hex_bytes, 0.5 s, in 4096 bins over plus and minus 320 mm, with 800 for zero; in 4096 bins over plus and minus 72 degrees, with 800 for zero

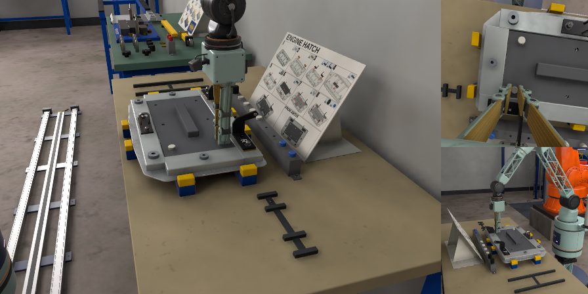R 5 476 940, 0 100 0, -28 0 96, 18. Camera 558, 0 48 88, 100 0 0

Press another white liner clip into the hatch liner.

800800800800800800D52
